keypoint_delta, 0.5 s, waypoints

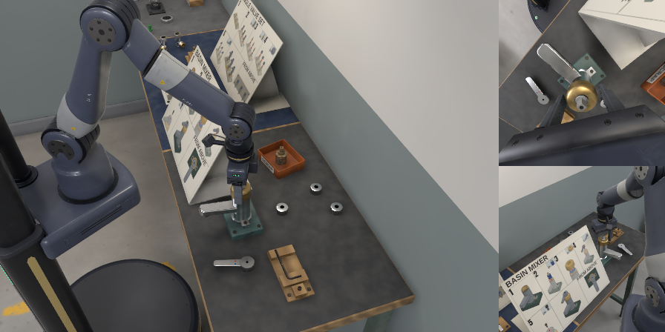R -28 862 814, 0 100 0, 13 0 99, 64. Base. Camera 1870, 0 69 72, 100 1 0

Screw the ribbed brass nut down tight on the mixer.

R501500500576501532420500466 B500500500
